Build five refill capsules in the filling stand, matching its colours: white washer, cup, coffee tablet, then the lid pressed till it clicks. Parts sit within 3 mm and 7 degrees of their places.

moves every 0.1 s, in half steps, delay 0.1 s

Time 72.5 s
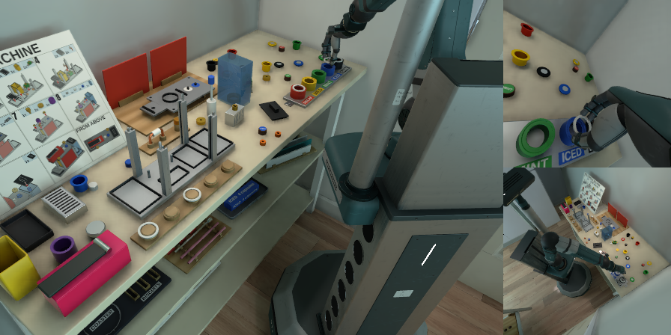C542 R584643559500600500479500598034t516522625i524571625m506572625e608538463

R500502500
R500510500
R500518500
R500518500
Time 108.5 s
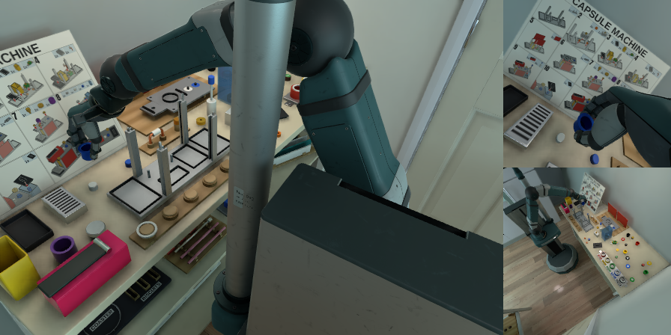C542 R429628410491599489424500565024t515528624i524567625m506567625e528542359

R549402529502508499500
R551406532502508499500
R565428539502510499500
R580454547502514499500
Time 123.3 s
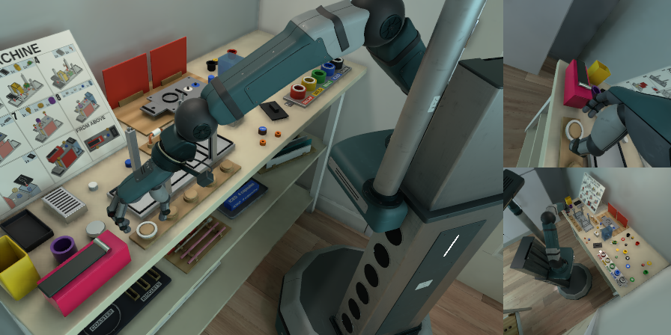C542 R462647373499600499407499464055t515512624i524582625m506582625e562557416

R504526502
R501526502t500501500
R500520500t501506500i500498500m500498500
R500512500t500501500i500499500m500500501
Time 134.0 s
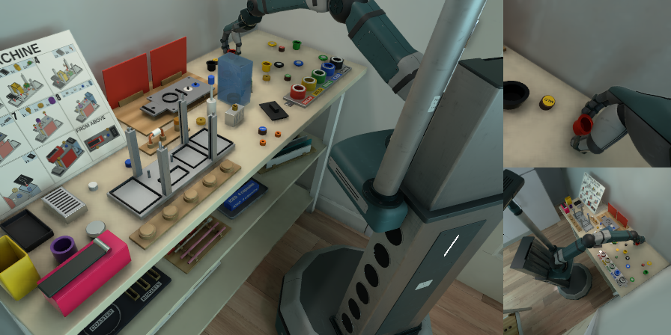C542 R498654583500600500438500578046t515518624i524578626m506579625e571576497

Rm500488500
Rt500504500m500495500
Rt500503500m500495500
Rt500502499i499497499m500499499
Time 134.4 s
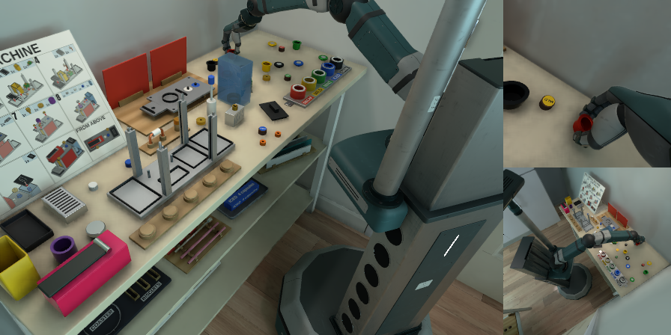C542 R498654583500600500438500578027t515526625i524566626m506568625e571576497

Rt500507498i499496499m500497499
Rt501509498i499495499
R502498499t501509498i499495499m500496499
R503488497
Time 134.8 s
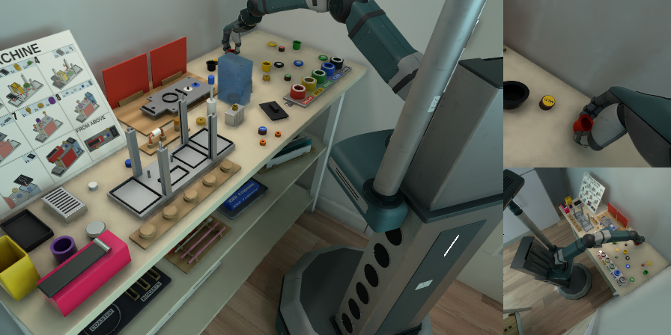C542 R498654583500600500438500578024t515527624i524565626m506567625e571576496

R508472493i499494498
R517450480
R531434465
R545436448
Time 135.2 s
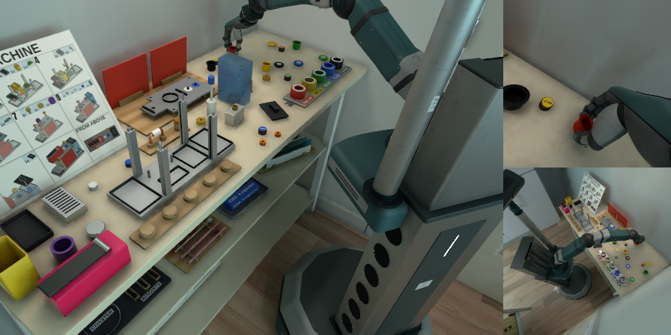C542 R499649581500600500438500578024t515527624i524565625m507566625e573571494

R557450435t501509498m500496499
R564472424t501510498
R570490419
R571500417
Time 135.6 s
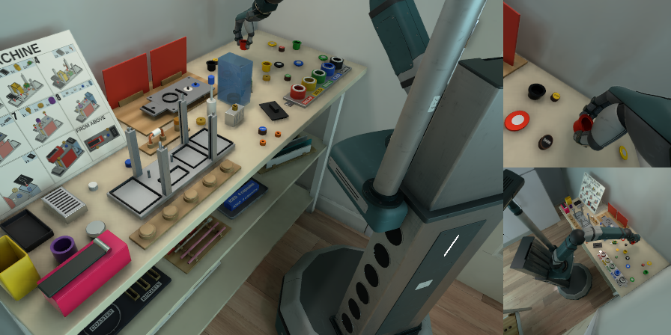C542 R512638566500600501438499578024t515527624i524565625m507566625e585551480

R571500417
R571500417
R573500416
R573500416
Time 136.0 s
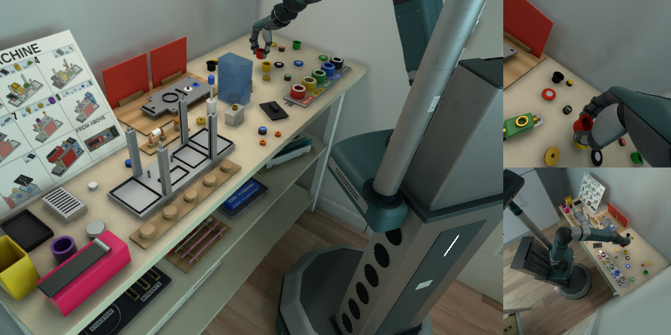C542 R524638551500600501438499578023t515527624i524565625m507566625e593542470

R571500417499502498500
R571500417
R571502417
R568506420
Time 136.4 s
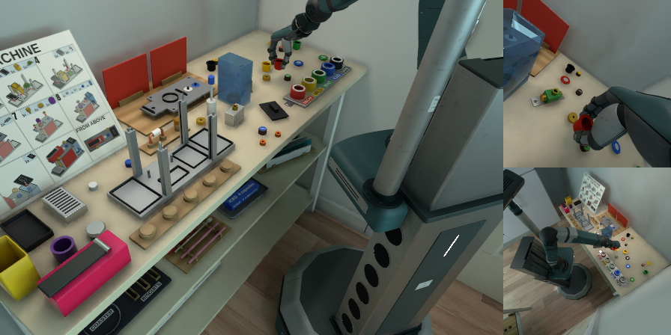C542 R541638532500600501439499579023t515527624i524565625m507566625e607534452

R564510427499502498500
R548516445
R531518465
R514512485
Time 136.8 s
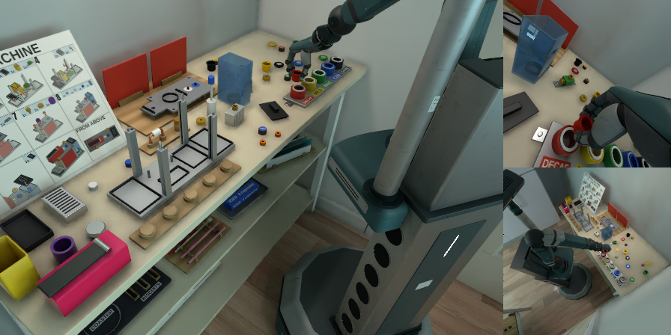C542 R552641518500600501439499579023t515527624i524565625m507566625e615532443

Rm499495498
hold
hold
R500508500
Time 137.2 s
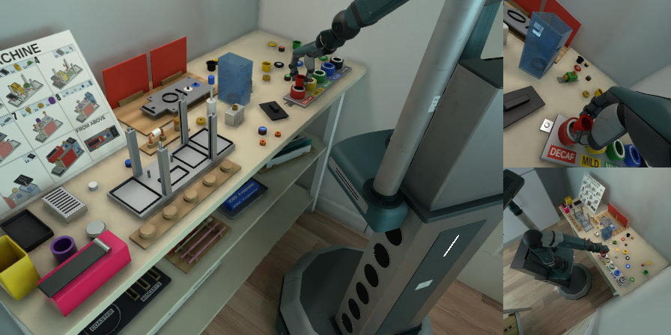C542 R553642517500600500439500579023t515527624i524565625m506566625e615532442

R498516501
R498520501
R498516501
R499512498
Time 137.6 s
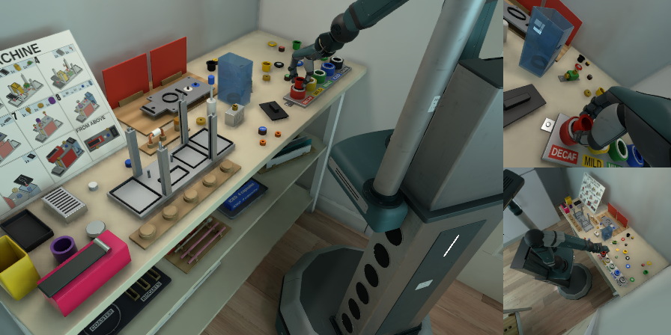C542 R553645517500600500439500579023t515527624i524565625m506566625e613533445

R500508500t501507498i500496499m500497499
Rt500502500i500499500m500499500
Rt500499500i500501500m500501500
Rt500497500i500503500m500504500
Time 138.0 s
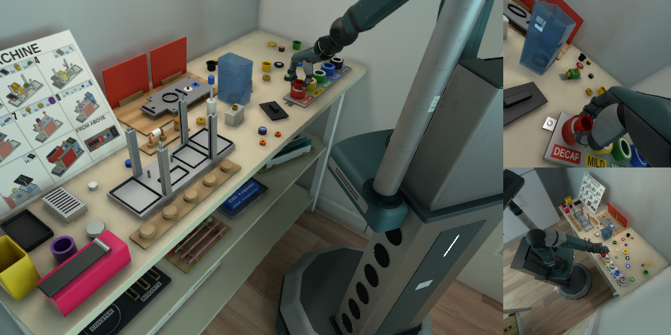C542 R553646517500600500439500579024t515527624i524565625m506566625e612533446

Rt500496500i500505500m500506500
Rt500489500i500512500m500512500
Rt500492500i500510500m501512500
Ri500506500m501506500
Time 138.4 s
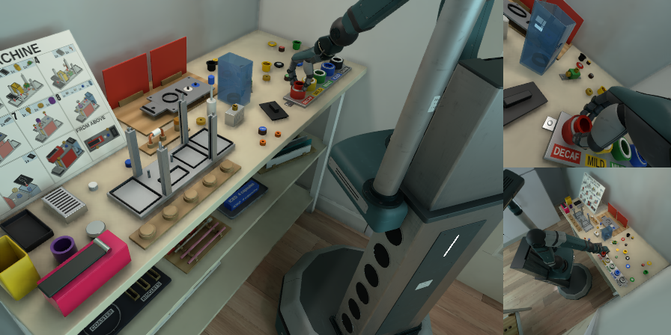C542 R553646517500600500439500579040t515519624i524574626m506575625e613533446

Rm501500500
Rm500498500
R500498500t500497500i500503500m500501500
R497490503
R494480511t500498500
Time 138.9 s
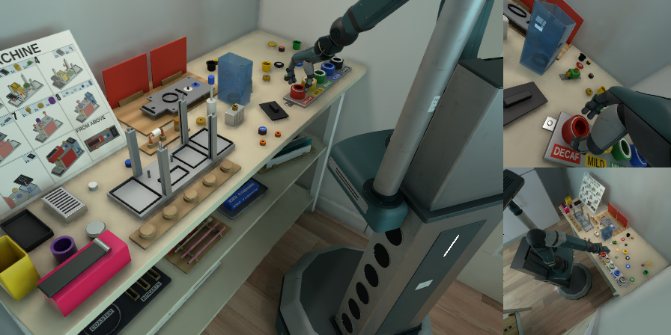C542 R553646517500600500439500579048t515515624i524578626m507579625e613533445

R484474530500502500500
R474474549
R462482569500504500500
R457494582500504500500
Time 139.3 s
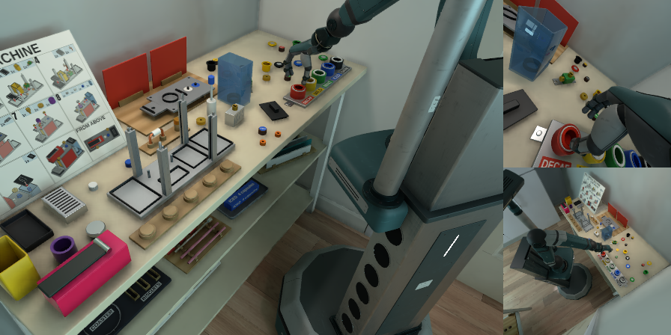C542 R549641524500600500440500580051t515514624i524580626m507580625e609533450

R455500589500504500500
R454500590
R454500590501504502500
R454502587
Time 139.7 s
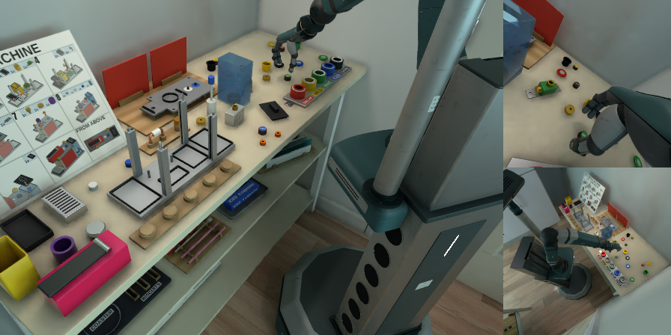C542 R540640543501600499442501581051t515514624i524580626m507580625e600538464

R457510582501502502500
R460520574
R472524556501502502500
R483522536
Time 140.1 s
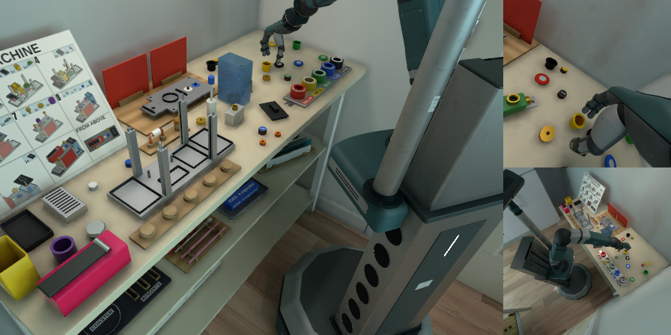C542 R532642557500600499443501582051t515514624i524580626m507580625e594544474

R495510515
R498502504
hold
hold
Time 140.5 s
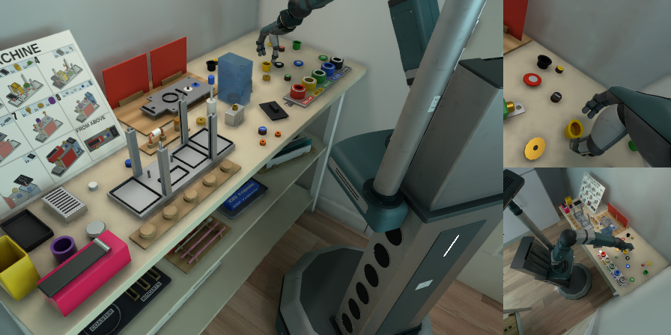C542 R529645562500600500444500583051t515514624i524580626m507580625e591547478

R500516500
R498530501
R498538501
R500536500t500501500i500499500
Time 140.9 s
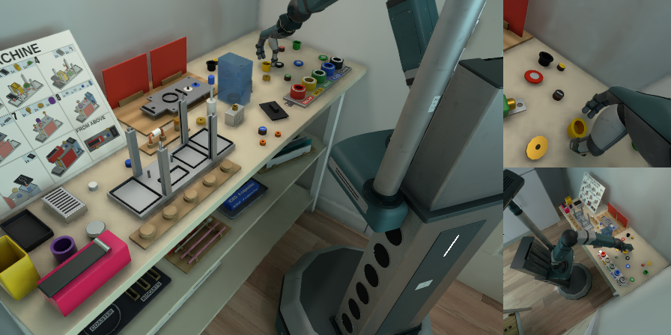C542 R529650562500600500444500583051t515514624i524580626m507580625e590548480

R500526500t500506500i500497500m500498500
R500514500t500501500i500499500m499500500
R500504500t500504500i500498500m500498500
Rt500499500i500499500m500499500
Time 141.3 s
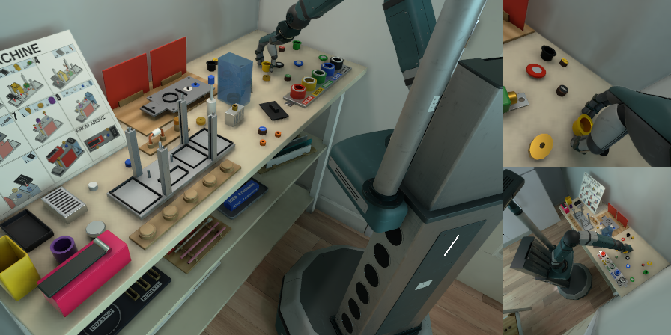C542 R529654562500600500444500583046t515517624i524578626m506578625e589550481

hold
Rt500511500i500488500m500489500
Ri500488500m500488500
Rt500511500i500492500m500488500
Rt500504500i500495500m500495500
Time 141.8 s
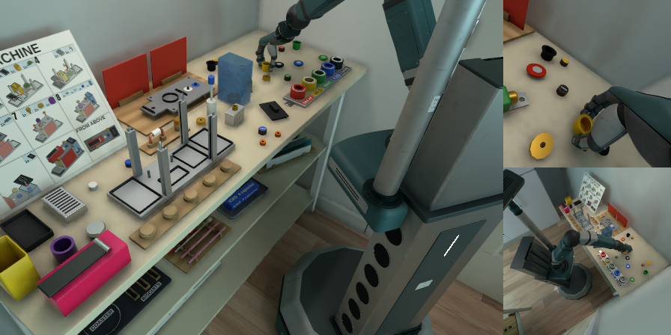C542 R529654562500600500444500583031t515524625i524569626m506570625e589550481

Rt500500499i500498500m500500499
Rt500504499i499496499m500499499
Rt501509497i499495498m500497498
Rt501510498m500496499
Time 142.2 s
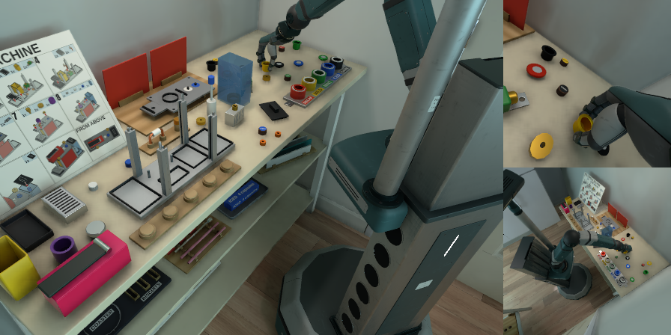C542 R529654562500600500444500583026t515526624i524566626m506567625e589550481

R502492499t501507498
R506478495t501506499
R517458486
R532436473500502500500
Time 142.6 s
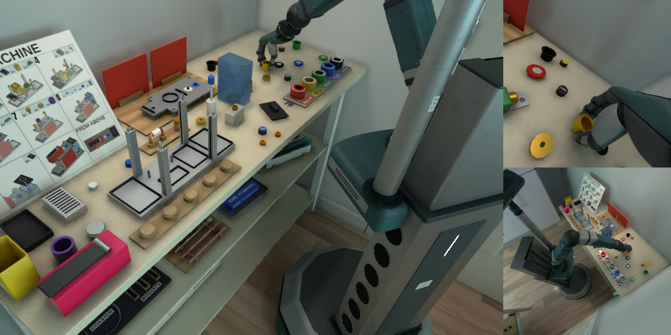C542 R530652562500600500444500583024t515527624i524565625m506567625e590549480

R550432457
R567444440500504500500
R579468429500506500500t501508498
R585486424499506498500t501509498i499495499m500496499
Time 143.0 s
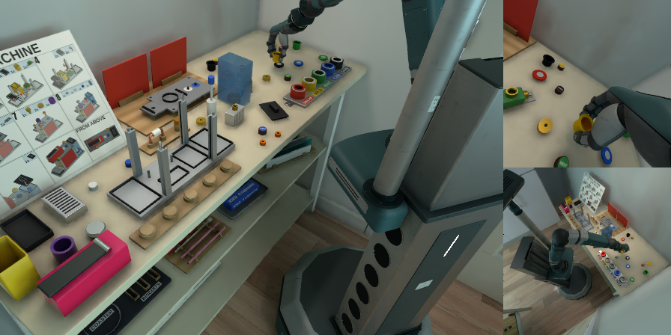C542 R541639551500600501446499584024t515527624i524565625m506566625e602538464

R586500426499508498500t501510498
R585508427499508498500
R573514437499508498500
R553518454
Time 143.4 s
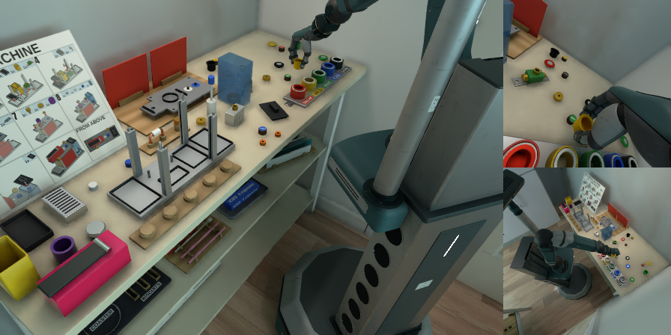C542 R556639538499600501450499587024t515528624i524566625m507567625e610534453

R530516474499504498500
R513508491
hold
hold
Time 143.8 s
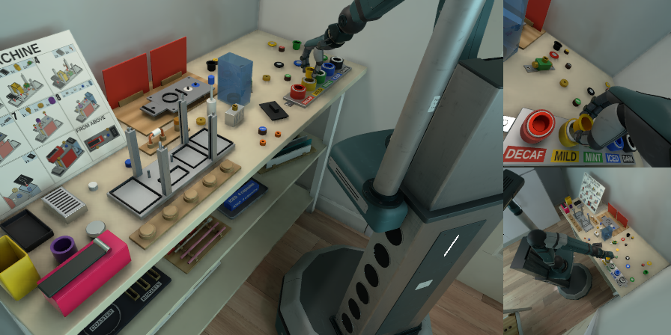C542 R563642531500600500452499588024t515528624i524566625m507567625e613533448

hold
R500508500
R501516502
R501520502
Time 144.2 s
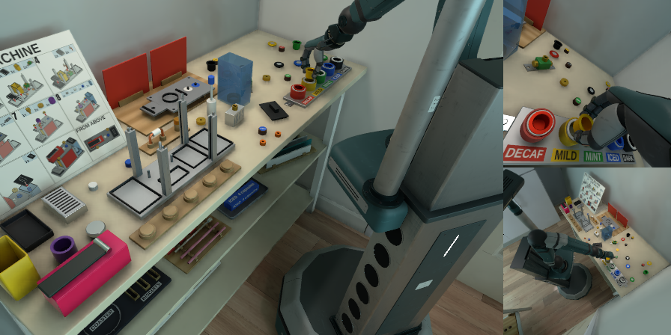C542 R563643531500600500452500588024t515528624i524566625m507567625e613533448

R500516500
R502512499
R500508500t500507499i499496499m500496499
R500504500t500502500i500499500m500499500
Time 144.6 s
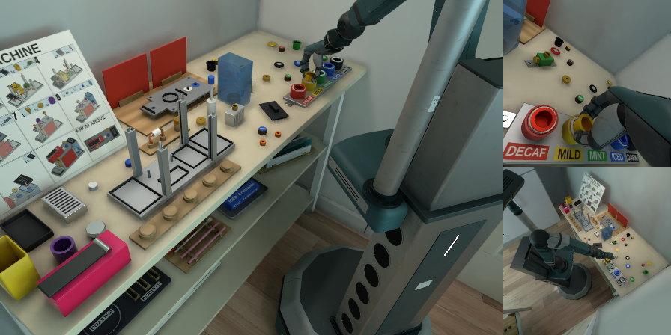C542 R564646531500600500452500588024t515528624i524566625m507567625e612533450

Rt500499500i500501500m500501500
Rt500497500i500504500m500504500
Rt500495500i500505500m500506500
Rt500489500i500511500m500511500
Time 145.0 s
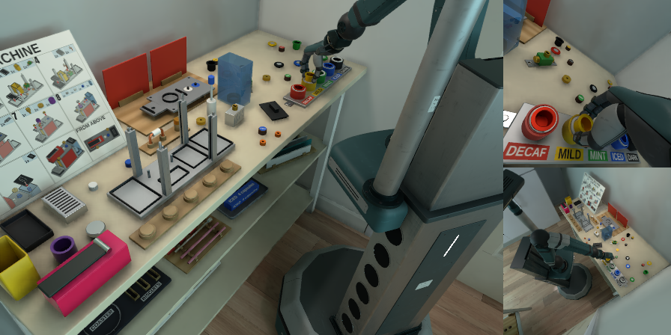C542 R564646531500600500452500588028t515525624i524568625m507568625e611533451

Rt500492500i500509500m500512500
Ri500506500m500507500
Rm500501500
Rm500498500
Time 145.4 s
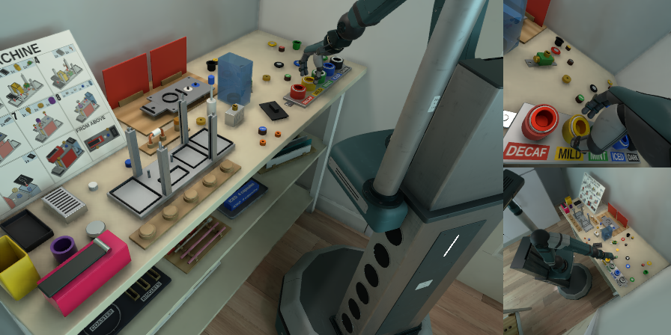C542 R564646531500600500452500588047t515516624i524577625m507579625e611533451

R500498503t500497500i500502500m500501500
R500488506m500501500
R500476516500502500500i500502500
R500472543500504500500
R498476571500508500500
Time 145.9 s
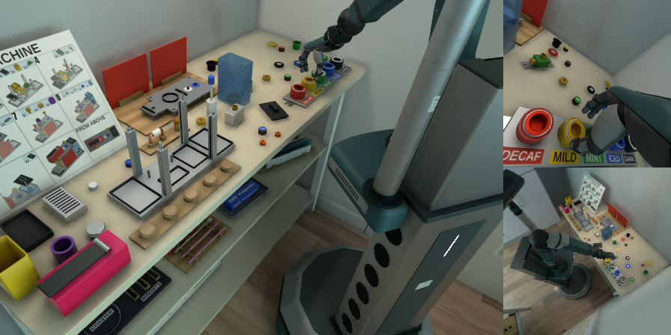C542 R564643533500600500453500588051t515514624i524579625m507580625e612533450

R496486593500510500500
R498494605500510500500
R499500612500510500500
R500502613500510500500
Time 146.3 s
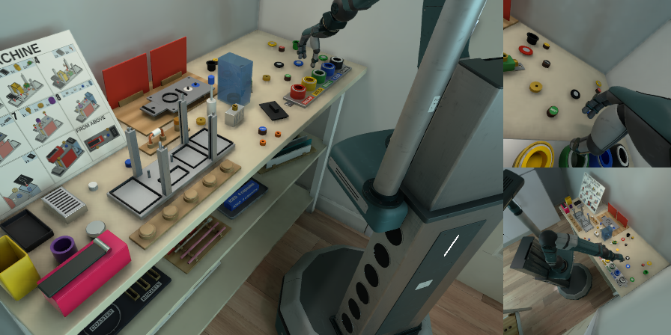C542 R563640553500600499459501591051t515514624i524580625m507580625e608536460

R500500613503508500500
R500498613503508500500
R499500612503508500500
R499500612501508502500
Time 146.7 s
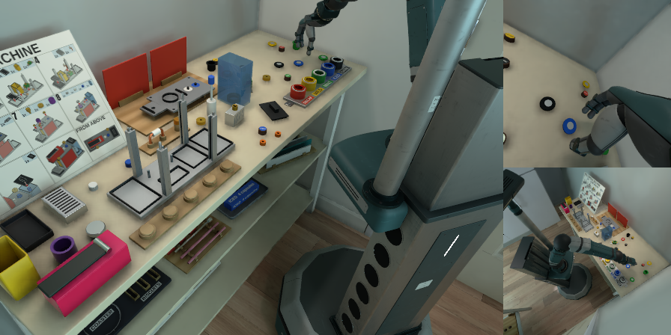C542 R562640576500600499465501594051t515514624i524580625m507580625e603543477

R499500612501506502500
R499502612503506500500
R498510608503504500500
R498518599503504500500
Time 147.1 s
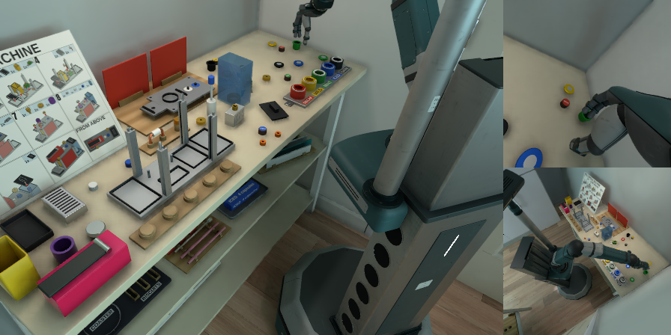C542 R562641601500600499470501595051t515514624i524580625m507580625e599558496

R500522574
R501522547501502502500
R500514521
hold
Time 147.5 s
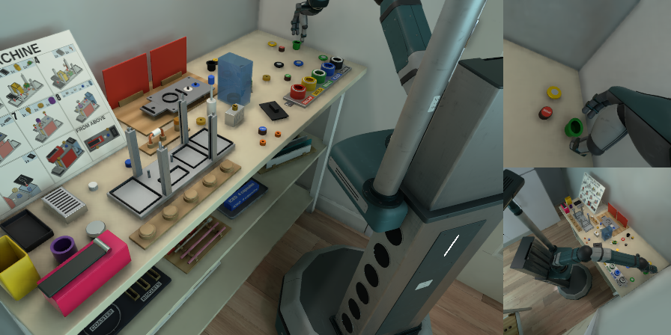C542 R562645613500600500471500596051t515514624i524580625m507580625e598568505

hold
R500498500500500500500
hold
hold
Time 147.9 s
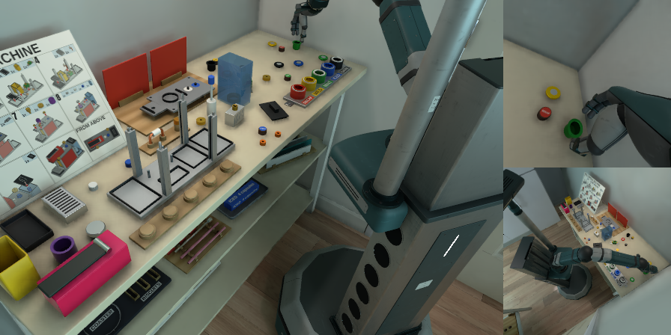C542 R562645613500600500471500596051t515514624i524580625m507580625e598568505

R497514500
R496530501
R496540501
R498536501t500502500i500499500
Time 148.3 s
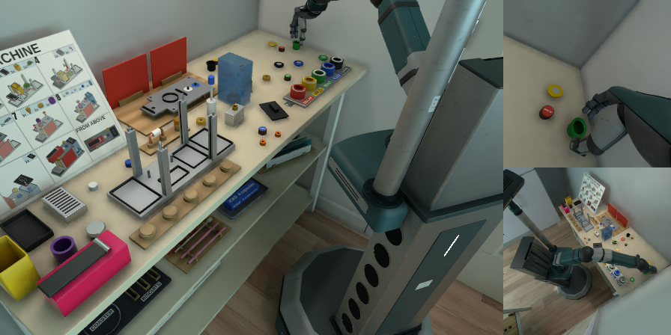C542 R561649613500600500471500596051t515514624i524580625m507580625e598569506

R502526499t501506500i500497500m500498500
R500514500t500501500i500499500m499500500
Rt500504500i500498500m500498500
Rt500499500i499500500m500499500
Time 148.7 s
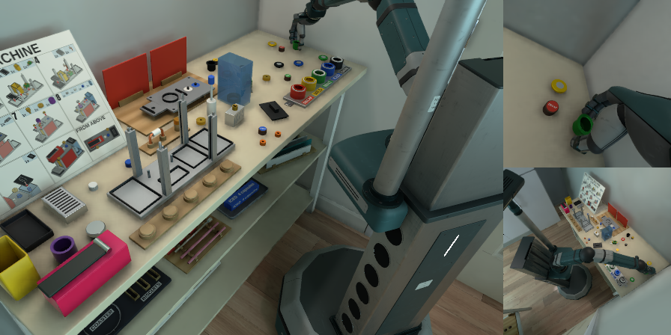C542 R561654613500600500471500596047t515517624i524578625m506579625e597571507

Rt500505500i500494500m500494500
Rt500511500i500488500m500488500
Ri500488500m500488500
Rt500502500i500499500m500499500
Rt501506498i500497499m500498499
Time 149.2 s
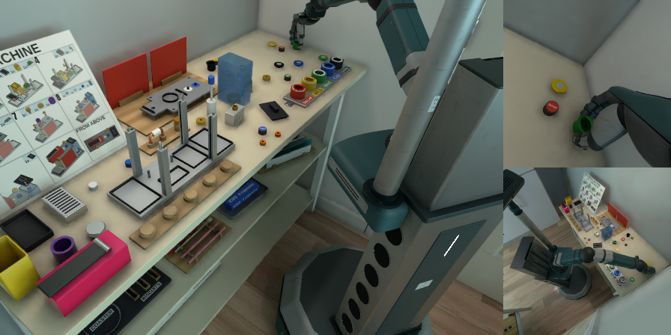C542 R561654613500600500471500596028t515525625i524568626m506568625e597571507

Rt501510497i499496498m500496498
R502498499t501511498i499494499
R500486494m500495499
R502470487i500495499
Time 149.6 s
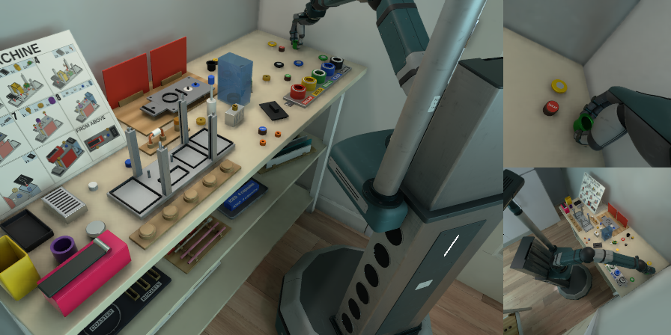C542 R561654613500600500471500596024t516528624i523567625m506567625e597571507

R505446469500498500500
R509432450
R515436426500498500500
R518456408500498500500
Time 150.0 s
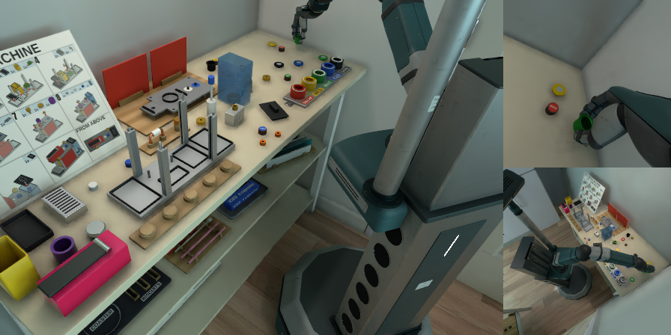C542 R562644607500600500471500596024t515528624i524567625m506567625e599562501

R521478395
R523492388499498498500
R523498385499496498500
R523500385
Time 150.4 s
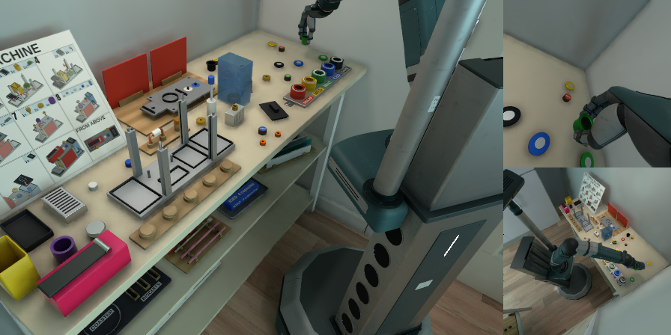C542 R567638583500600501469499595024t515528624i524566625m506567625e604544480

R521500387497498500500
R521502387497496500500
R520506391
R519510396499496498500
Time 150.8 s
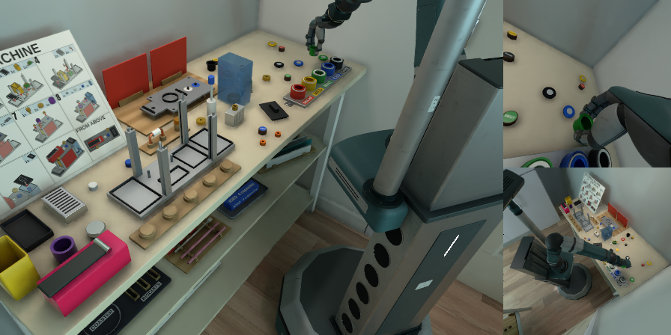C542 R571638563500600501467499594024t515528624i524566625m506567625e608538467

R514516422
R508518448497498500500
R503514476
hold
